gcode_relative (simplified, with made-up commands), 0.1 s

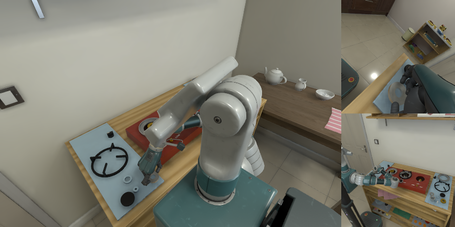R 336 -40 897, 0 1 -100, -18 98 1, 28, tips 16 18 107, 16 77 108, 6 45 63, -10 42 57, -22 42 51. Base. Camera -24 183 1558, 57 -55 -61, -71 -70 -4

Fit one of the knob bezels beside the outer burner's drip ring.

G91 G1 X4.8 Y-12.8 Z13.1 A-0.3 B0.4 C-1.3 S12.9
